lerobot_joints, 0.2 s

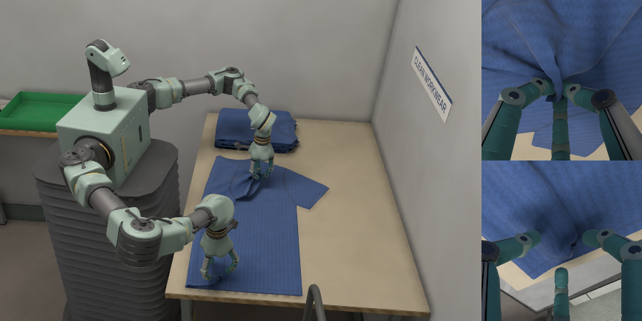R joints 98 45 -112 117 -118 87 -84, 436 -215 846, 0 0 -100, 63 -77 0, 54, tips 0 -35 146, 30 18 147, -31 17 146. L joints 87 49 -94 107 118 -103 30, 478 254 864, 0 1 -100, -49 87 0, 4, tips 0 6 147, 10 -8 147, -8 -7 147. Torso joints 317. Base. Camera 680 -1142 1936, -16 80 -58, 97 22 4
{"right_j1.pos": 97.6, "right_j2.pos": 45.2, "right_j3.pos": -111.7, "right_j4.pos": 116.7, "right_j5.pos": -118.0, "right_j6.pos": 86.9, "right_j7.pos": -83.6, "right_grip.pos": 38, "right_thumb_x.pos": 0.0, "right_thumb_y.pos": -35.2, "right_thumb_z.pos": 146.4, "right_index_x.pos": 30.3, "right_index_y.pos": 17.6, "right_index_z.pos": 146.6, "right_middle_x.pos": -30.7, "right_middle_y.pos": 17.3, "right_middle_z.pos": 146.4, "left_j1.pos": 87.4, "left_j2.pos": 49.0, "left_j3.pos": -93.5, "left_j4.pos": 107.2, "left_j5.pos": 118.5, "left_j6.pos": -103.1, "left_j7.pos": 29.7, "left_grip.pos": 3, "left_thumb_x.pos": 0.0, "left_thumb_y.pos": 5.8, "left_thumb_z.pos": 147.3, "left_index_x.pos": 10.1, "left_index_y.pos": -7.6, "left_index_z.pos": 147.0, "left_middle_x.pos": -8.3, "left_middle_y.pos": -7.3, "left_middle_z.pos": 147.2, "t1.pos": 316.9, "forward.pos": 0.0, "left.pos": 0.0, "turn_left.pos": 0.0}

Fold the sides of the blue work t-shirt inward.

{"right_j1.pos": 96.7, "right_j2.pos": 45.0, "right_j3.pos": -111.9, "right_j4.pos": 116.5, "right_j5.pos": -118.8, "right_j6.pos": 86.2, "right_j7.pos": -83.0, "right_grip.pos": 38, "right_thumb_x.pos": 0.0, "right_thumb_y.pos": -35.2, "right_thumb_z.pos": 146.2, "right_index_x.pos": 30.8, "right_index_y.pos": 17.7, "right_index_z.pos": 146.7, "right_middle_x.pos": -30.6, "right_middle_y.pos": 17.1, "right_middle_z.pos": 146.4, "left_j1.pos": 87.4, "left_j2.pos": 49.0, "left_j3.pos": -93.5, "left_j4.pos": 107.2, "left_j5.pos": 118.5, "left_j6.pos": -103.1, "left_j7.pos": 29.7, "left_grip.pos": 23, "left_thumb_x.pos": 0.0, "left_thumb_y.pos": -22.6, "left_thumb_z.pos": 127.3, "left_index_x.pos": -21.4, "left_index_y.pos": 12.6, "left_index_z.pos": 119.0, "left_middle_x.pos": 22.9, "left_middle_y.pos": 13.3, "left_middle_z.pos": 118.7, "t1.pos": 316.9, "forward.pos": 0.2, "left.pos": 0.0, "turn_left.pos": 0.0}
